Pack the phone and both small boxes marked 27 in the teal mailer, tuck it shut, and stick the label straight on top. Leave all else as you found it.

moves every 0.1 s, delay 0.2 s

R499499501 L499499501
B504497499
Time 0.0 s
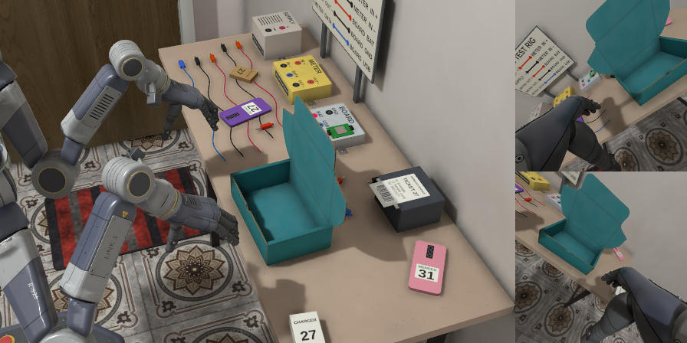C542 R473737460500600500594500534096t515488623i521606624m504606625r487607622l472604602e423734395 L461741547500600500406500466096t515512623i521394624m504394625r487393622l472396602e389745516

L499500500 B513489497
B525479493
B534471491
B539466490
B540466490
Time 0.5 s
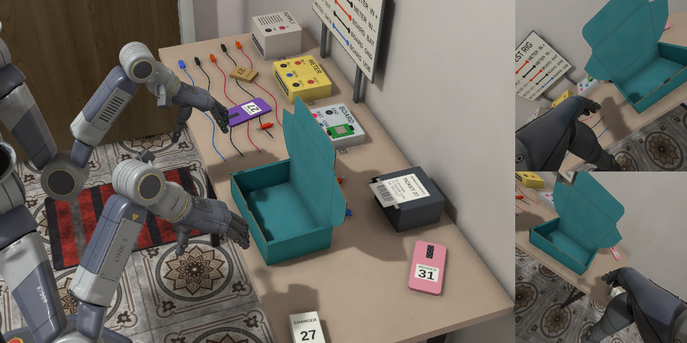C542 R480736456501600500595500532096t515488623i521606624m504606625r487607622l472604602e429734392 L470741543501600500405501468096t515512623i521394624m504394625r487393622l472396602e396745513

B535470490
B526478493
R494497502 B514489496
L494498503
hold
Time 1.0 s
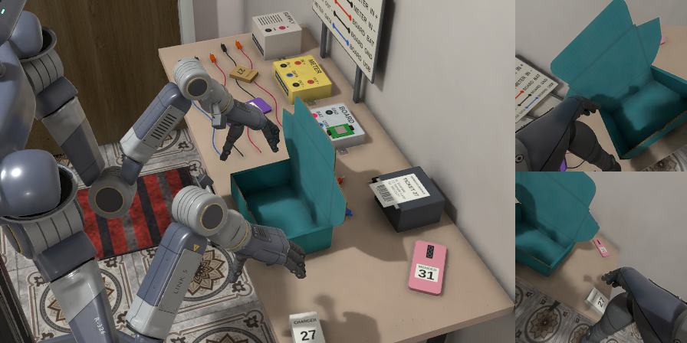C542 R504737441499600500596500529096t515488623i521606624m504606625r487607622l472604602e449734380 L496741529500600501404500471096t515512623i521394624m504394625r487393622l472396602e421745502

hold
hold
hold
hold
hold
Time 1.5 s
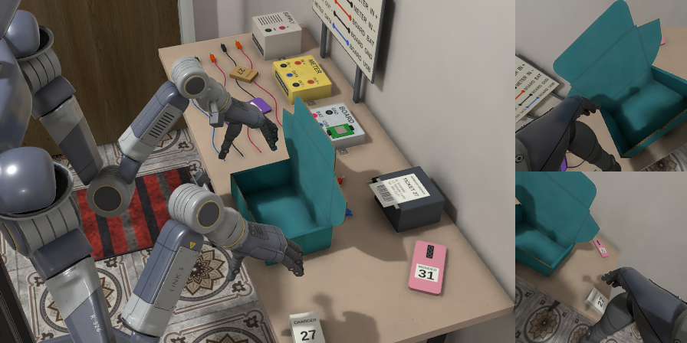C542 R503737442500600500596500529096t515488623i521606624m504606625r487607622l472604602e450734379 L495741530500600500404500471096t515512623i521394624m504394625r487393622l472396602e422745501

hold
hold
hold
R508510496501501500500t500508501i500492501m500492500r500492500l500494503 L496505510500506499500t500496501i500505501m500505500r500505500l500503502
R517521492501503500500t500512501i500488501m500488500r500488500l500491505 L492511522499512498500
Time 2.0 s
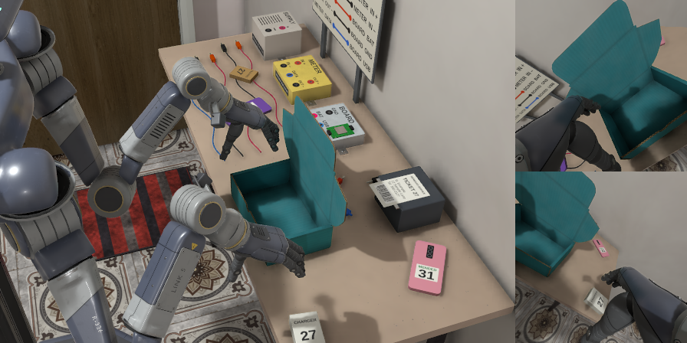C542 R503737442500600500596500529096t515488623i521606624m504606625r487607622l472604602e450734379 L495741529500600500404500471096t515512623i521394624m504394625r487393622l472396602e422745501

R522529490502504500500t500512501i500487501m500488500r500488500 L491515536498515497500i500506501m500505500r500505500l500503502
R525533489502505500500t500502500i500499500m500501500r500494500 L493518545498517497500t500494500i500505500m500505500r500505500l500504502
R527535489501506499500t500511501i500495501m500497500r500494500l501495502e487510505 L497518550498518497500m500505500r500505500
R527533489500506499500t500504500i500497500m500496500r500497500l501499500 L501515551498518497500t500490502i500504501m500502500l500503502
R523527491500506499500i500497500m500495500r500497500l500497501 L504513551499518498500t500499500i500501500m500502500l501500500
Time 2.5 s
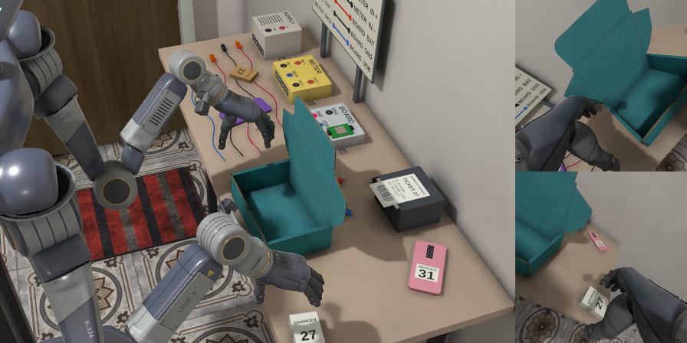C542 R514751437499600503597500522082t515499624i521594626m504597625r488594622l472595607e442740381 L492749546503600498400503496089t515505624i521403626m504401625r488400622l472400605e422748509

R517520494501504499500i500499499m500496500 L505512552499518499500l500501501
R509510497500502499500t500511500i500497500m500497500 L506510552500518499500i500499499e528479539
R502502499500501499500t500499500i500499500m500498500 L506508551501519499500
Rt500498500l501499501 L505507549501519499500i500499500
R498499500 L503507548502518500500
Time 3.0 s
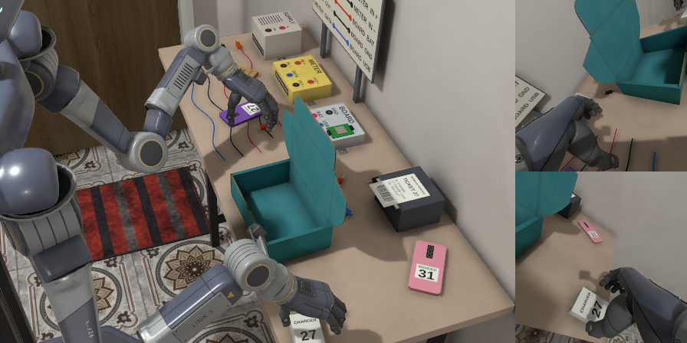C542 R524762433500600503599499515066t515509625i521589626m504590625r488590622l472592608e440743383 L496756574504600494405506530084t515503624i521404625m504403625r488403622l472403606e435741528

Rl501500500 L501507546503518500500
Rl500501500 L499507544503518499500
L495508542504518499500
L491509539504517499500
L488510530504515499500
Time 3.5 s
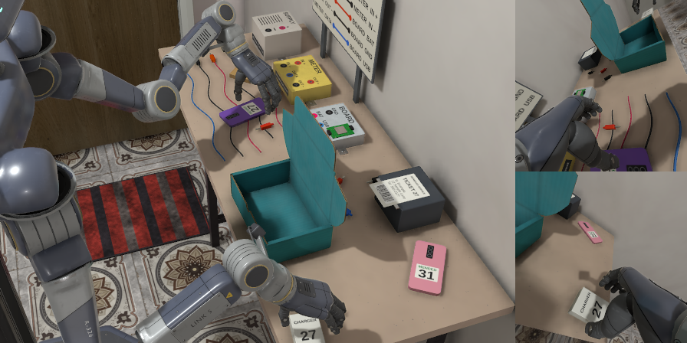C542 R524762433501600504599499515071t515504625i521589626m504590625r488590622l473591608e440743384 L497760600503600496421504562085t515503624i521403625m504403625r488403622l472403606e440726555

L487510521504511499500
L492506510502506499500
hold
hold
hold
